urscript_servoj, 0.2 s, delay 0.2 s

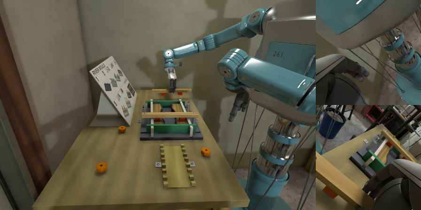R joints 27 67 -34 66 112 -76 -99, 383 -483 68, 0 0 -100, 21 98 0, 22, tips 15 27 124, 22 63 126, 4 64 125. L joints 56 16 -65 94 91 -97 -78, 327 20 143, -1 0 -100, 86 51 0, 96, tips 15 9 124, 22 -103 125, 4 -103 126. Torso joints 384. Base. Camera 787 473 431, -28 -87 -41, -95 30 2
servoj([0.4745, 1.1639, -0.5897, 1.1444, 1.9496, -1.3280, -1.7219]) # right
rq_move(198) # right
set_thumb([0.015, 0.027, 0.124]) # right
set_index([0.022, 0.063, 0.126]) # right
set_middle([0.004, 0.064, 0.125]) # right
servoj([0.9843, 0.2795, -1.1274, 1.6342, 1.5907, -1.6972, -1.3565]) # left
rq_move(0) # left
set_thumb([0.015, 0.009, 0.124]) # left
set_index([0.022, -0.103, 0.125]) # left
set_middle([0.004, -0.103, 0.126]) # left
set_torso([0.384])
set_base([0.000, 0.000, 0.0000])

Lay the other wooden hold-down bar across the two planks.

servoj([0.4779, 1.1665, -0.5895, 1.1988, 1.9397, -1.3077, -1.6618]) # right
rq_move(237) # right
set_thumb([0.016, 0.043, 0.119]) # right
set_index([0.020, 0.051, 0.122]) # right
set_middle([0.004, 0.059, 0.123]) # right
servoj([0.9842, 0.2803, -1.1271, 1.6351, 1.5909, -1.6973, -1.3565]) # left
